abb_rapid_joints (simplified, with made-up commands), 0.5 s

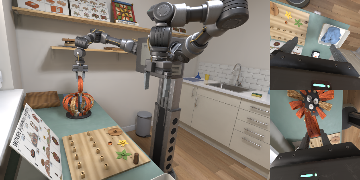R joints 109 39 -120 98 -70 12 62, 543 -327 335, 1 0 -100, -100 9 -1, 36. L joints 137 57 -132 117 -79 21 142, 432 430 443, 0 0 -100, 0 100 0, 110. Torso joints 880. Base. Camera 844 890 598, -54 -80 -25, -84 54 7
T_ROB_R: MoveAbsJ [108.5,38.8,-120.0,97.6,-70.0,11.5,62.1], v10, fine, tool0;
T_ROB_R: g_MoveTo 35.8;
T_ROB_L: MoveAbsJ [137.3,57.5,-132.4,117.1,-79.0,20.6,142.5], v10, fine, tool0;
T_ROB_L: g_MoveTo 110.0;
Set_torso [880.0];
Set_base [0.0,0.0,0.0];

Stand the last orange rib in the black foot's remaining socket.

T_ROB_R: MoveAbsJ [97.0,37.4,-122.4,92.5,-61.6,4.2,59.9], v200, fine, tool0;
T_ROB_R: g_MoveTo 26.5;
T_ROB_L: MoveAbsJ [137.2,57.6,-132.5,117.2,-78.8,20.4,142.5], v10, fine, tool0;
Set_torso [881.6];
